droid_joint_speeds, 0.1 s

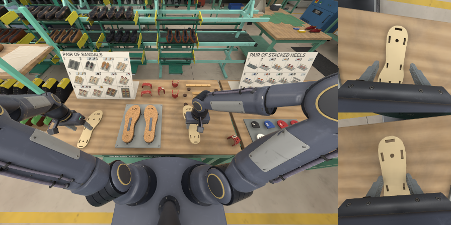R joints -12 17 9 126 -29 49 43, 330 -137 55, -1 -1 -100, 1 100 -1, 55. L joints 22 12 -23 105 -13 51 -35, 319 483 58, 0 0 -100, -3 100 0, 76. Torso joints 505. Base. Head 0 56. Camera 43 1 626, 56 0 -83, 0 -100 0

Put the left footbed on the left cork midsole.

[-0.06, 0.01, 0.03, -0.03, 0.03, 0.05, 0.06, 0.59, 0.02, 0.03, 0.00, 0.01, 0.02, -0.04, -0.02, 0.30, 0.000, 0.000, 0.000, 0.00, 0.00, 0.00]
